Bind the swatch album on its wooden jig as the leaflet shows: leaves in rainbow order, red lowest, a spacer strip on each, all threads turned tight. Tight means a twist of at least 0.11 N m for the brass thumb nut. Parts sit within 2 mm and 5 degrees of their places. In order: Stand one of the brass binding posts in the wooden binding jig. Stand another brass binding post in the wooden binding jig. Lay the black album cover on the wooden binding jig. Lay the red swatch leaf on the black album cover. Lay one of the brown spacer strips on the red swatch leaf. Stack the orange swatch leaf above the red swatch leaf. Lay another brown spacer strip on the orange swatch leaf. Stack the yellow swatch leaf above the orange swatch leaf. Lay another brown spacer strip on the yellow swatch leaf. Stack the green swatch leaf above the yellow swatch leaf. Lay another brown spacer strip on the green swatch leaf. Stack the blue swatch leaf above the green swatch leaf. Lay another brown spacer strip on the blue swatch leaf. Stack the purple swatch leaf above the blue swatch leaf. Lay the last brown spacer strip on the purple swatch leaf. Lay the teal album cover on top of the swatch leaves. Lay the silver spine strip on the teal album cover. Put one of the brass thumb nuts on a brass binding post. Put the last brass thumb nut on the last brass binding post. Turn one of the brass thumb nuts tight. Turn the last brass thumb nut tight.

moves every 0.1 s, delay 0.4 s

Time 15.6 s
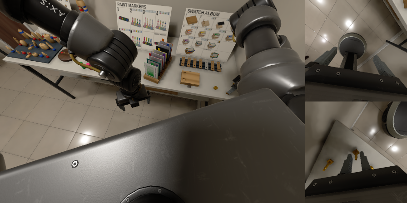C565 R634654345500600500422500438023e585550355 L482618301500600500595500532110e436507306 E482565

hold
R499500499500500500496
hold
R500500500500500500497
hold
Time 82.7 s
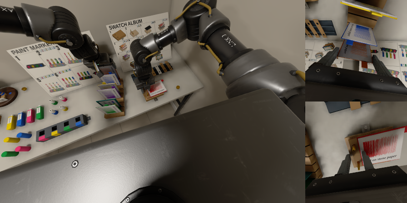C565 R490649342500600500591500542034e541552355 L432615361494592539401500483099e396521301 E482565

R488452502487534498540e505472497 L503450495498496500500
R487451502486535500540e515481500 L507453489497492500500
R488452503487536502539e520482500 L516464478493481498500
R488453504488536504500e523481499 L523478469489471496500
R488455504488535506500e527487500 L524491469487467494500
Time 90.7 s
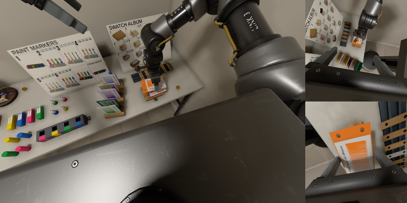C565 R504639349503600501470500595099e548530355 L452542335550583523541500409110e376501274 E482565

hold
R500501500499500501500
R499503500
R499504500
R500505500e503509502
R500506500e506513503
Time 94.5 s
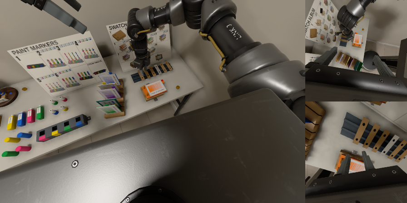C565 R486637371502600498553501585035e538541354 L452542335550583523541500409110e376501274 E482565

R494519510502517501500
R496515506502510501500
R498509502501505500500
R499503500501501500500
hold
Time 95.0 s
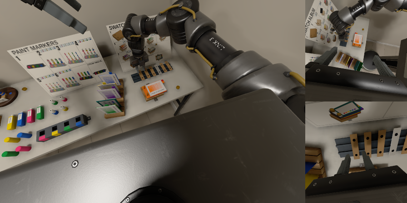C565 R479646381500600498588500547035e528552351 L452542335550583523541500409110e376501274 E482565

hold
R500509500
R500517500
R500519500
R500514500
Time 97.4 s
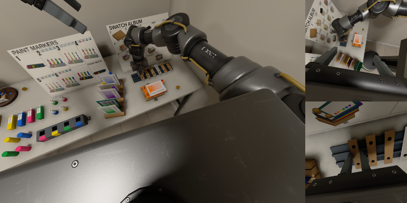C565 R479657382500600500591500541023e524561349 L452542335550583523541500409110e376501274 E482565

R511474452e529472508 L493548496500532509500
R515489443e527484507 L492549497501534510500
R517500442 L491548498502534509500
R516507448 L489548500503534508500e523502518
R514510455 L488549501504534508500e523503518
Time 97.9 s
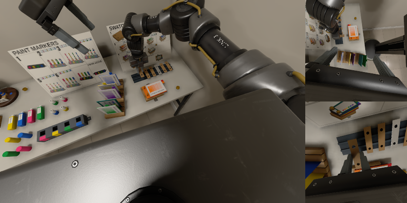C565 R480641374500600500591500541023e532549353 L450559333546589502505500400110e380505280 E482565

R511510468500499500500 L488546502506534507500e521505517
R508509480 L488545502506534506500e519508516
R504506490 L487545504506535505500
R501502497 L487541505507533504500
L489537505507530504500
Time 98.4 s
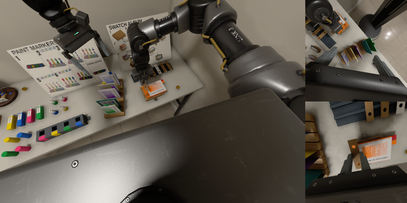C565 R488640347500600500591500541023e543546356 L445584333526595483445500417110e392506291 E482565

L491531504506525503500
L494524503505518501500
L496518502504511501500
L498510500502505500500
L500503500
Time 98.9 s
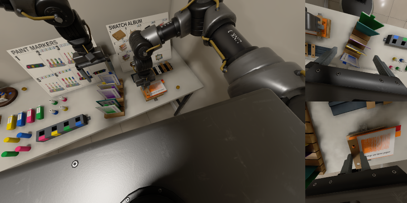C565 R490642342500600500591500542023e543548356 L438607334506598484407500464110e400511299 E482565

hold
hold
hold
hold
R500501500 L500507500
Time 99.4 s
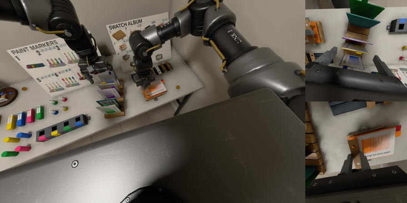C565 R490642342500600500591500542023e543548356 L436615335503599488402500483110e400515301 E482565

R499503500 L500515500
R499504500 L500521500
R500505500 L500522500
R500506500 L500518500
R500507500 L500512500e504505504
R500510500 L500506499e503501502
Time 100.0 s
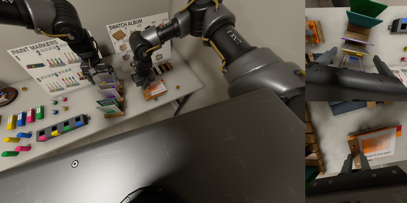C565 R490643342500600500591500542023e543548356 L436619336503599488402500482110e400517302 E482565

R500513500 L501501499500500500494e502500501
R500513499 L500500500e500501500
R500511499
R500506500 L500500500500500500494
hold
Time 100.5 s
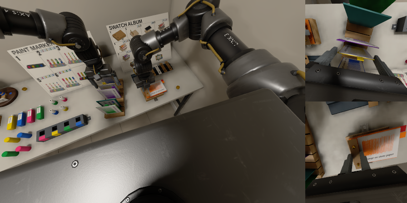C565 R490647342500600500591500542023e543551356 L436627336502599488402500482110e401522304 E482565

L500499499500500500494
hold
L500500500500500500494
hold
R500500500500500500511 L500498500
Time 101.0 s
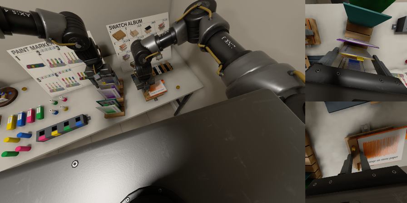C565 R490651342500600500591500542023e542555356 L437626336502599488402500482099e401522304 E482565

L500489499
L500478500
L500466500
R501498499 L501458499
R501489500 L501453499
R500478500500501500500 L500451500
R498467501498506499500e500472500 L500451500
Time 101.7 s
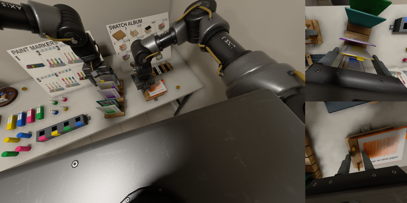C565 R490651342500600500591500542034e542555355 L436620336502599488402500482099e401519303 E482565

R496461501495514498540e497462498 L501452499
R493456502491524498540e499463497 L503455498497495500500
R490453502488531498540e503468497 L506462496494489499500
R489452503487534499540e507471497 L511476496490480497500
R488452503487534500540e512477498 L514490495486473495500
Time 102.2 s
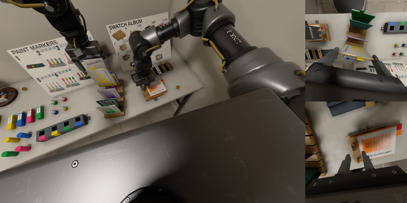C565 R489640342500600498593500536034e543548356 L436595336502599488402500482099e401504295 E482565

R487452503487535502540e519485500 L515497495484469492500
R486454503488535504500 L514499495485468490500
R486455504488535505500 L513499496486468488500
R486456504489534507500 L513500497488469487500
R487459505491531507500 L513502498490469485500
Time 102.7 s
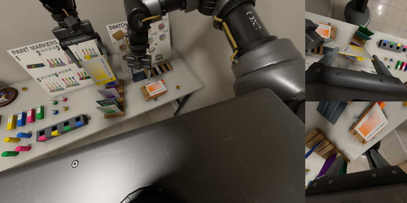C565 R484615343495597478598501479091e546531355 L441581333514596474413500451099e405498293 E482565

R489464505493527507500 L513502499491468484500e445549482
R491474503495520506500 L511503500493469483500
R494483502497513505500 L511504502496468482500
R497492501498506502500 L512505503498468481500
R499498501499502501500 L512505504500468481500
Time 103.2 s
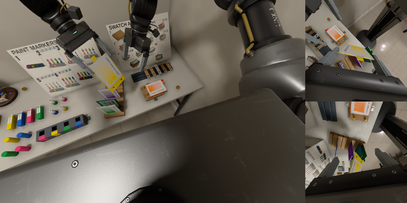C565 R477592345468590471568500426109e559529355 L449581332552581474455500411099e386516293 E482565

R500500500 L512506506502469481500
L513507507504469481500e477547464
L513508506505472483500
L512508506506476486500
L510508505505482490500
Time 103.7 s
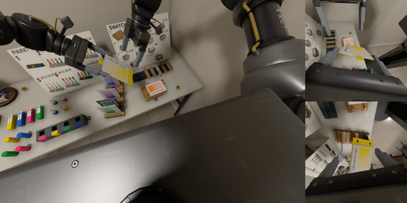C565 R475586346458587473554500416109e565529356 L455584334581558509511500401099e363545277 E482565

L508509504503488494500
L505505502502494497500
R500500500
hold
hold
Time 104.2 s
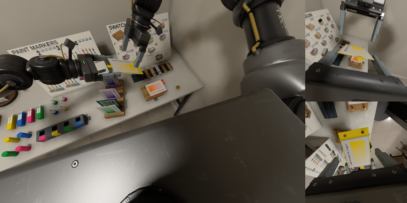C565 R475586346458587473554500416109e565530356 L461589337580536548552500415099e356566265 E482565

R496507497
R493514495 L500500500
R491517494
R491517495500500501500
R492515495
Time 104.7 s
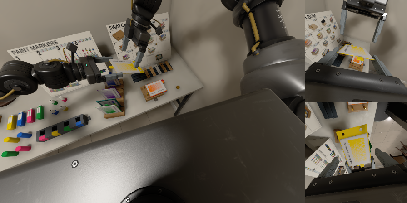C565 R475586346458587473554500416109e565530356 L461590338579534551555500416099e356569264 E482565

R495511496
R498506498
R499502499
hold
R500499500500500500494
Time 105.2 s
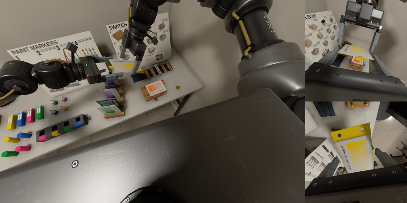C565 R470595343458586473555500416109e562535357 L461590338579534551555500416099e357569264 E482565

hold
hold
hold
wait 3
R500500499500500500494
hold
